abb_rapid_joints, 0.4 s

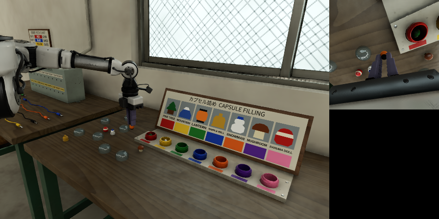R joints -64 98 98 107 -94 -80 -33, 717 97 64, 2 0 -100, -16 -99 -1, 13. Torso joints 642. Base. Camera 137 -526 416, 75 58 -33, 62 -79 2
MoveAbsJ [-64.4,97.5,97.9,107.3,-94.2,-79.8,-33.0], vmax, fine, tool0;
g_MoveTo 12.7;
Set_torso [642.0];
Set_base [0.0,0.0,0.0];

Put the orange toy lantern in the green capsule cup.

MoveAbsJ [-54.4,99.0,95.8,107.9,-96.0,-81.6,-47.1], vmax, fine, tool0;
g_MoveTo 10.0;
Set_base [-0.2,0.2,0.0];
